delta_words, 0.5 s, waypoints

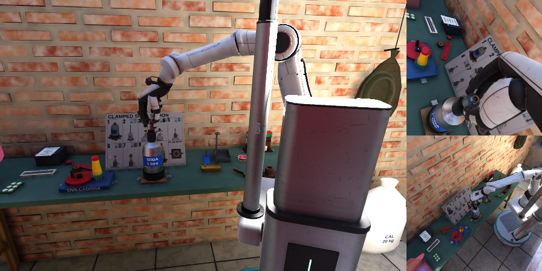R -236 305 1017, -1 100 -1, -78 0 63, 24, tips 21 43 176, 34 88 178, 8 89 177, -14 60 80, -31 60 72. Base. Camera 586, 0 33 94, 100 -1 0

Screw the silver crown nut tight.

R away 1 cw 38 tipright 1 close 15t503524492i498488496m500490496r500500500l501500500 B500500500
